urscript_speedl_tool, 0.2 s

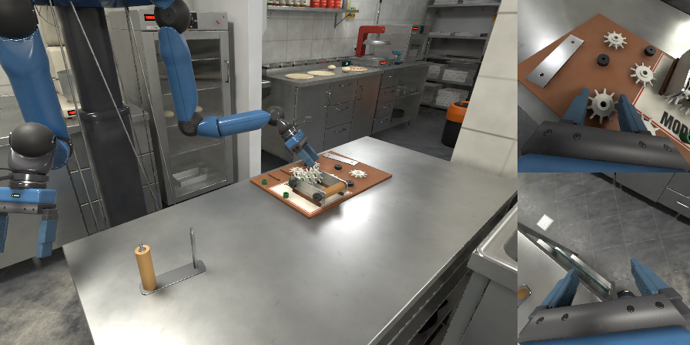R -480 412 471, -5 85 -53, -100 0 9, 94. L 211 473 1046, 66 70 -28, -39 0 -92, 52. Base. Camera 509, 0 45 89, 100 -1 0

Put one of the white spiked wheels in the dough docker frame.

speedl(in_tool([0.000, 0.000, 0.000, 0.00, 0.00, 0.00]), a=5) # right
rq_move(0) # right
speedl(in_tool([0.000, 0.000, 0.000, 0.00, 0.00, 0.00]), a=5) # left
rq_move(166) # left
set_base([0.000, 0.000, 0.00])
